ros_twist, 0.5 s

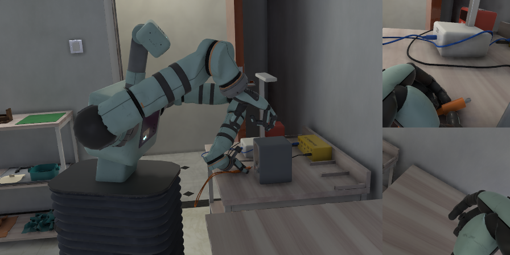R 507 -334 330, -14 24 -96, 98 14 -10, 37, tips 13 5 95, 13 74 96, 5 37 62. L 444 228 0, 74 28 -62, 36 -93 0, 6, tips 14 -23 90, 15 -46 92, 5 -37 62. Base. Camera 569 -1200 574, -23 94 -26, 97 22 -6

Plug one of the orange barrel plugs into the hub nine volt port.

right_twist: {linear: {x: 0.000, y: 0.000, z: 0.000}, angular: {x: 0.00, y: 0.00, z: 0.00}}
right_gripper: {position: 0.037}
right_thumb: {thumb_x: 0.000, thumb_y: 0.000, thumb_z: 0.000}
right_index: {index_x: 0.000, index_y: 0.000, index_z: 0.000}
right_middle: {middle_x: 0.000, middle_y: 0.000, middle_z: 0.000}
left_twist: {linear: {x: 0.000, y: 0.000, z: 0.000}, angular: {x: 0.00, y: 0.00, z: 0.00}}
left_gripper: {position: 0.000}
left_thumb: {thumb_x: 0.002, thumb_y: -0.023, thumb_z: -0.009}
left_index: {index_x: 0.004, index_y: 0.015, index_z: -0.012}
left_middle: {middle_x: 0.000, middle_y: 0.000, middle_z: -0.008}
cmd_vel: {linear: {x: 0.000, y: 0.000}, angular: {z: 0.000}}
